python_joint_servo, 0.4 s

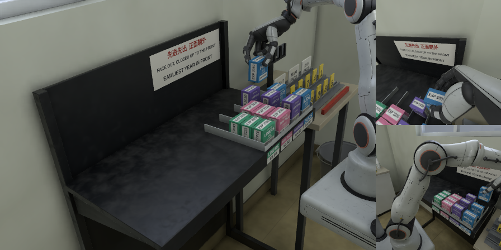R joints 34 20 82 16 97 -71, 600 -131 170, -22 56 -80, 97 22 -12, 37, tips 21 36 177, 34 95 178, 9 94 178, -14 58 92, -30 56 83. Torso joints 447. Base. Camera -262 942 651, 68 -55 -48, -66 -75 -8
arm.servo_j([0.599, 0.357, 1.437, 0.286, 1.689, -1.246])
arm.gripper.move(0.037)
arm.move_thumb(0.021, 0.036, 0.177)
arm.move_index(0.034, 0.095, 0.178)
arm.move_middle(0.009, 0.094, 0.178)
arm.move_ring(-0.014, 0.058, 0.092)
arm.move_little(-0.030, 0.056, 0.083)
torso.move(0.447)
base.move(0.000, 0.000, 0.000)

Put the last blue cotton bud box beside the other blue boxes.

arm.servo_j([0.597, 0.366, 1.490, 0.314, 1.633, -1.250])
arm.gripper.move(0.034)
arm.move_thumb(0.021, 0.038, 0.176)
arm.move_index(0.034, 0.094, 0.178)
arm.move_middle(0.009, 0.092, 0.177)
arm.move_little(-0.030, 0.056, 0.082)
